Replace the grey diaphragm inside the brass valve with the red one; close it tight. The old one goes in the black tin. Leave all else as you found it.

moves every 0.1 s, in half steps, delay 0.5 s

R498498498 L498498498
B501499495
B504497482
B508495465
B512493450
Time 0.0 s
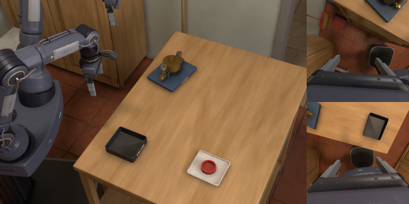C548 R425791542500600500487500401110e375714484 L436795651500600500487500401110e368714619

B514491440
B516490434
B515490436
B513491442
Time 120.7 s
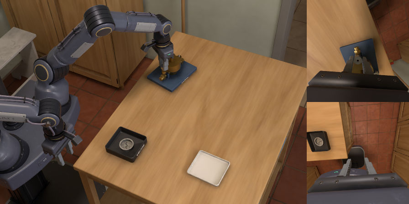C548 R407794458500600500454500411040e332710449 L489828600500600500452500588026e435730558

L498500500500598500500
L498500500500620500500
L498500500500618498500
L498500500500620498500
L498500500500618500500
L498500500500622500500
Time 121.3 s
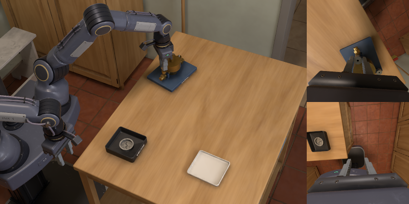C548 R407794458500600500454500411040e332710449 L489828600500600500476500597026e435729559

L498500498500620500500
L498500498500620500500
L498500498500618500500
L496500498498618500500
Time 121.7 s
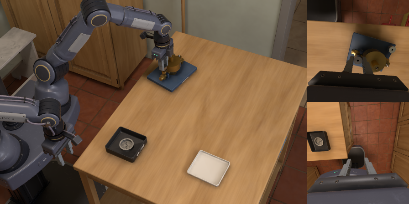C548 R407794458500600500454500411040e333710449 L489828600500600500559500580026e432726568

L496500498498618500500
L496500498500620500500
L496500498500622500500
L496500500500620500500
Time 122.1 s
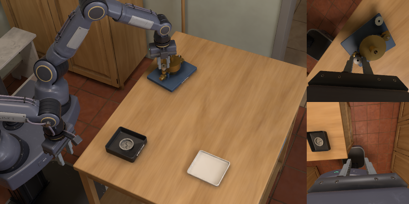C548 R407794458500600500454500411040e333710449 L489828600500600500600500503026e429724575

L496500500500620502500
L496500500500618502500
L496500500500622500500
L496500500500620500500
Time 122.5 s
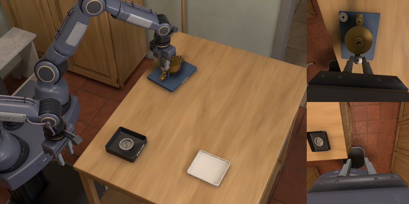C548 R407794458500600500454500411040e333710449 L489828600500600500566500425026e427724582

L496500500500618500500
L496500500500618500500
L496500500500622500500
L496500500500620500500
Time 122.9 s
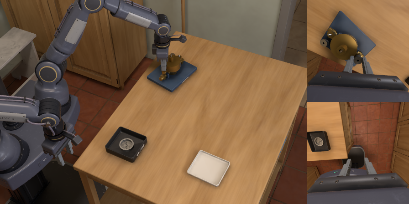C548 R407794458500600500454500411040e333710449 L489828600500600500482500402026e426725587

L496500500500618500500
L498500500500620500500
L498500500500620500500
L498500500500618500500
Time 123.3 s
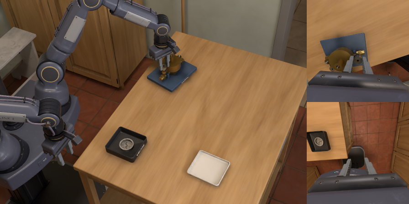C548 R407794458500600500454500411040e332710449 L489828600500600500412500453026e424725592

L498500500500616498500
L498500500500606498500
L498500500500592500500
L498500500500576500510e496510520
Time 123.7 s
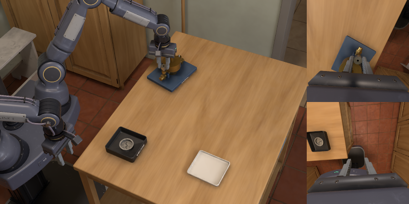C548 R407794458500600500454500411040e333710449 L489828600500600500408500539026e423726596

L498500500500544500508
hold
L498500500500502500500
L498498500
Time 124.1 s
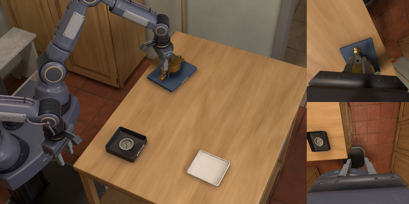C548 R407794458500600500454500411040e333710449 L489828600500600500465500594026e422728600

hold
hold
hold
L498498500500450498500
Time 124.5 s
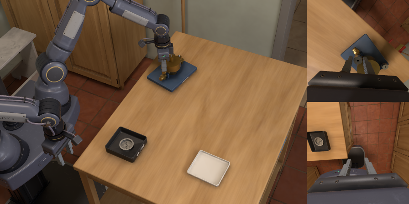C548 R407794458500600500454500411040e332710449 L489828600500600500492500600033e422729603

L498498500500400500500
L498498498500384500500
L498498500500380500500
L498498500500382500500
L498498500500382500500
L498498500500378500500
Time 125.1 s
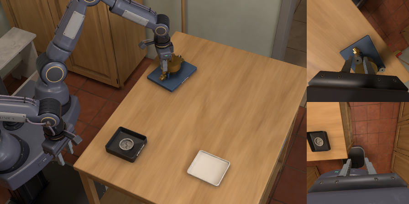C548 R407794458500600500454500411040e332710449 L489828600500600500477500597034e422729602

L496498500500378500500
L496498500500378500500
L498496500500382500500
L498498500500382500500
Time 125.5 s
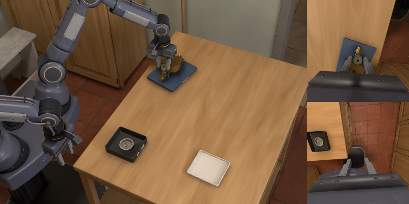C548 R407794458500600500454500411040e332710449 L489828600500600500406500535034e423727598

L498498500500380500500
L496498500500382500500
L498498500500378500500
L498498498500380500500
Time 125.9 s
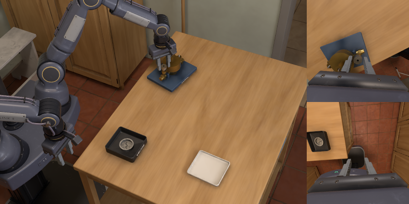C548 R407794458500600500454500411040e332710449 L489828600500600500414500448034e424726594

L498498500500378500500
L498498500500380500500
L498498500500380500500
L498498500500380500500
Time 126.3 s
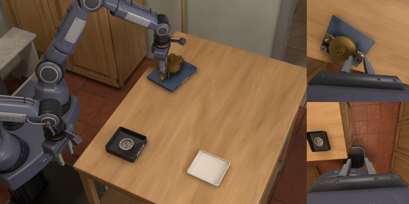C548 R407794458500600500454500411040e332710449 L489828600500600500486500401034e425725589

L498498500500382500500
L498498500500378500500
L498498500500382500500
L498498500500382500500
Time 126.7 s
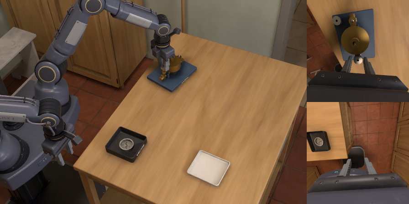C548 R407794458500600500454500411040e332710449 L489828600500600500569500428034e426724584

L496498498500380500500e506502477
L496498498500378500500
L498498500500378500500
L498498500500380500500
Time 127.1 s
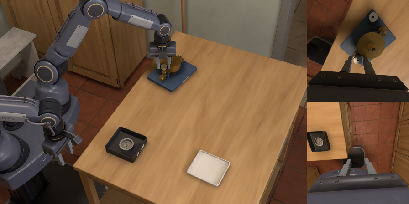C548 R407794458500600500454500411040e332710449 L489828600499600500600501508034e428725578

L498498500500380498500
L498498500502380500500
L498498500500388500466e524524436
L498498500500430500500
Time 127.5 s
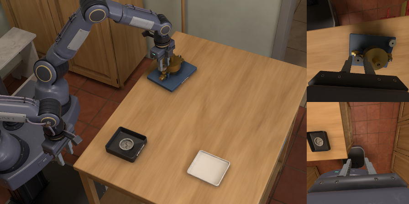C548 R407794458500600500454500411040e332710449 L489828600499600499556501583034e430725573

L498498500500474500500
hold
hold
hold
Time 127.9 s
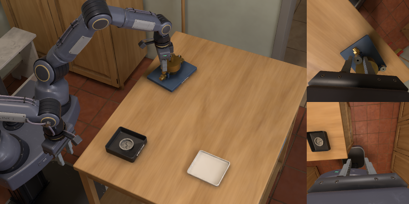C548 R407794458500600500454500411040e332710449 L489828600500600500471500596034e433727565

L498498500
hold
hold
L498498500500548500500e503504492
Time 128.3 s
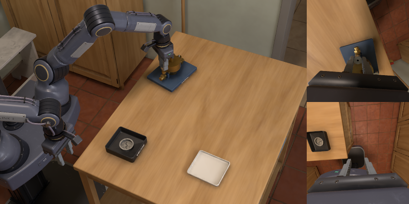C548 R407794458500600500454500411040e332710449 L489828600500600500452500588024e435729559

L498498500500596500500
L498500500500614500500
L498498500500618500500
L498498500500616498500
L498498500500614498500
L498498500500616500500
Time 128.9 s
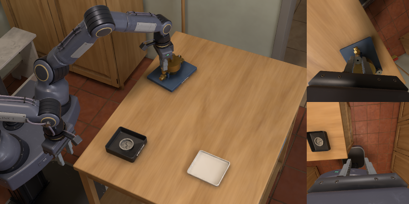C548 R407794458500600500454500411040e332710449 L489828600500600500474500596024e435730558

L498498500500616500500
L498498500500616500500
L498498500498616500500
L496498500498616500500
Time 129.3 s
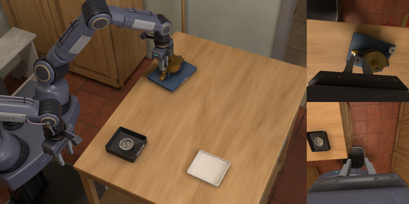C548 R407794458500600500454500411040e332710449 L489828600500600500548500588024e433727565

L496498500500618500500
L496498500500614500500
L496498500500614500500
L496498500500618500500
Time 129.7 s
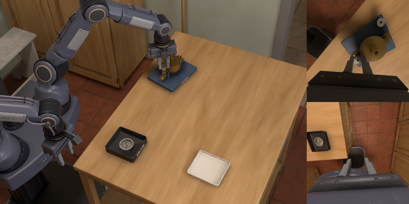C548 R407794458500600500454500411040e332710449 L489828600500600500598500520024e430725573

L496500500500618500500
L496500500500616500500
L496500500500614500500
L496500500500616500500
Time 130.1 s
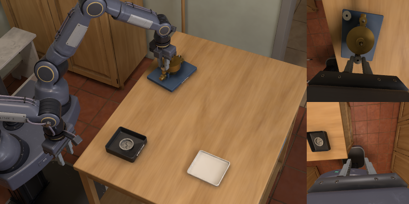C548 R407794458500600500454500411040e332710449 L489828600500600500579500439024e428724580

L496500500500618500500
L496500500500616500500
L496500500500618500500
L496500500500614500500
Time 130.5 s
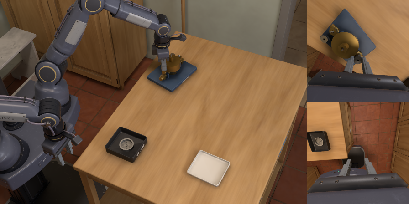C548 R407794458500600500454500411040e332710449 L489828600500600500494500400024e426724585

L496500500500610500500
L496500500500584500500
L498498500500556500500
L498498500500542500500
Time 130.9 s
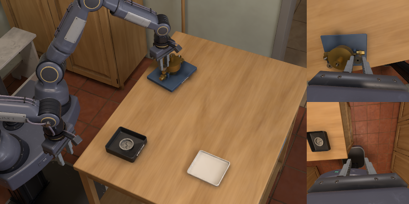C548 R407794458500600500454500411040e332710449 L489828600500600500420500440024e425725590

L498498500500538500500
L498498500500538500500
L498498500500538500500
L498498500500538500500
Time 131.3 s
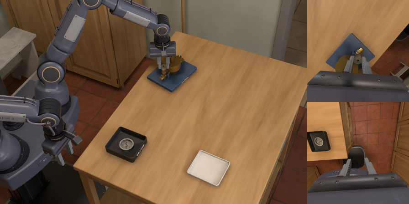C548 R407794458500600500454500411040e332710449 L489828600500600500400500507024e424726594

L498498500500538500500
L498498500500528498500
L498498500500520498500
L498498500500500500500
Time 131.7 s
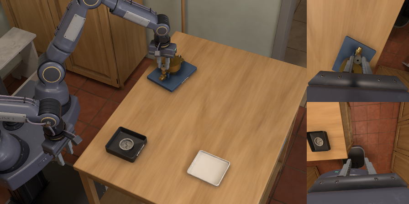C548 R407794458500600500454500411040e332710449 L489828600500600500406500535024e423726595

hold
hold
hold
hold
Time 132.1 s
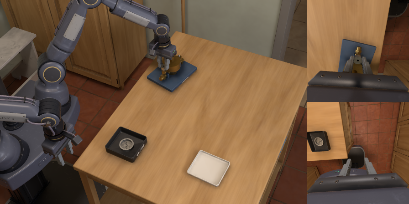C548 R407794458500600500454500411040e332710449 L489828600500600500415500553024e423727597

L498498500500498500512
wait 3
L498498500500498500500
hold
hold
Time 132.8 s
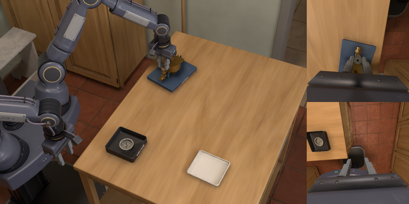C548 R407794458500600500454500411040e332710449 L489828600500600500416500554024e423727597

L496476498
L498452500500496500500
L501442512500472500500
L506450525500444500500
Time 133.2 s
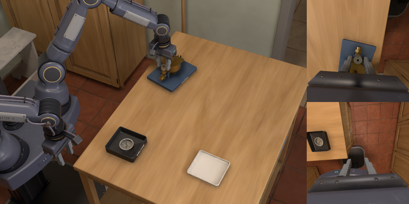C548 R407794458500600500454500411040e332710449 L489828600500600500415500553036e423727597

L509468533500416500500
L510486537500396500500
L510496543500384500500
L510498543500386500500
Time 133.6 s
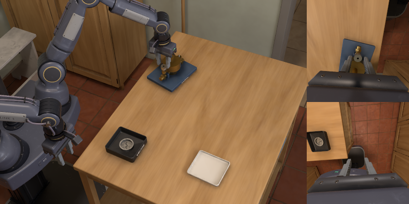C548 R407794458500600500454500411040e332710449 L489824600500600500415500552036e421725596

L512498543500384500500
L512498541500386500500
L512498543500386500500
L512498543502384500500
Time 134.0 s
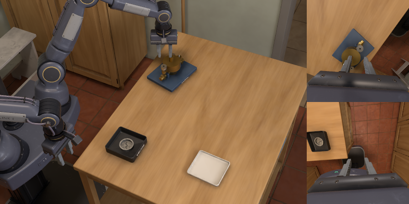C548 R407794458500600500454500411040e332710449 L491816606500600500400500496036e421724595

L512498543502384500500
L510500541500386500500
L508504537500386498500
L507510533500382500504
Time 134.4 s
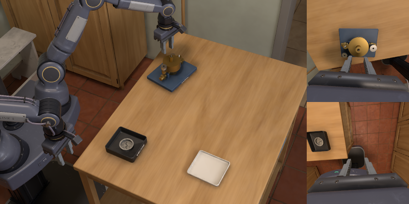C548 R407794458500600500454500411040e332710449 L494816615500600500430500429036e425727594

L506518525500384500500
L504524518500384500500
L501530510500384500500
L500534504500394500500
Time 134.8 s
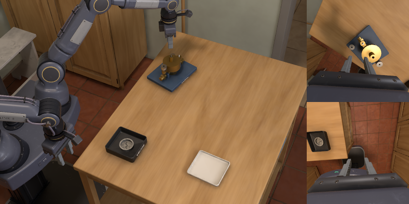C548 R407794458500600500454500411040e332710449 L497816624500600500508500400036e431731593

L498530502502416498500
L498520500502444498500
L496508500500470500500
hold
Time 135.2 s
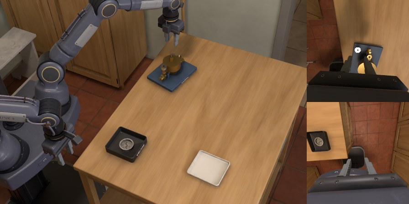C548 R407794458500600500454500411040e332710449 L498820631499600500581500442036e436736592

hold
hold
hold
L498498498
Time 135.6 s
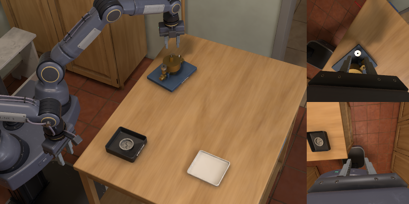C548 R407794458500600500454500411040e332710449 L499827632500600500600500507040e440739590

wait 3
L498516500
L498538500
L498550498
L496550498500500498500
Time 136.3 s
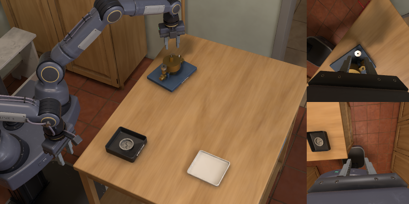C548 R407794458500600500454500411040e332710449 L499828632499600500599501515040e440739590

L496540500
L498526500
L498512498
hold
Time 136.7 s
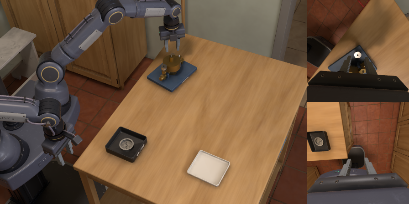C548 R407794458500600500454500411040e332710449 L499833632499600500599501515040e441741590

hold
L498496500500500500460
hold
hold
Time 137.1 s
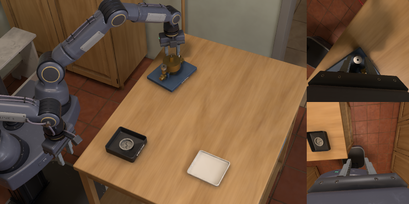C548 R407794458500600500454500411040e332710449 L499841632500600500599500515040e443744591

hold
hold
hold
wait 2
L498478500
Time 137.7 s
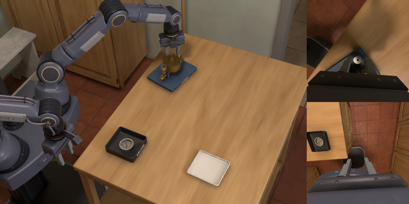C548 R407794458500600500454500411040e332710449 L499841632500600500599500515040e444745591

L498456500500494500500
L498444500500462500500
L496442498500426500500
L498444498500406500500
L500446498500400500500
